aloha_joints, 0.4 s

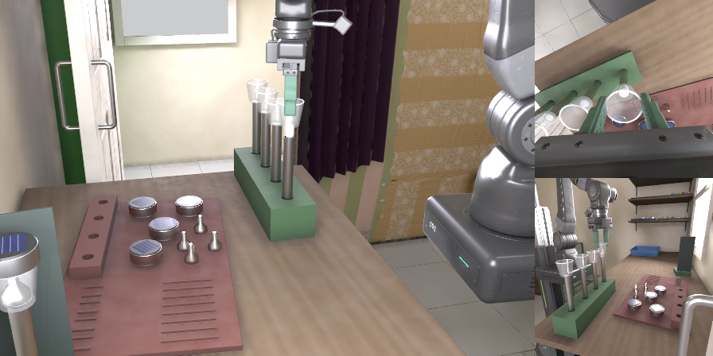R joints 12 20 95 0 65 0, 442 -147 256, 0 0 -100, 20 98 0, 47. Torso joints 455. Camera 628 818 527, -14 -91 -39, -99 14 1
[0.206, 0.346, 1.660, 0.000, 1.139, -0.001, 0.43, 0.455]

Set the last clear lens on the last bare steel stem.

[0.206, 0.371, 1.687, 0.001, 1.085, -0.001, 0.32, 0.455]
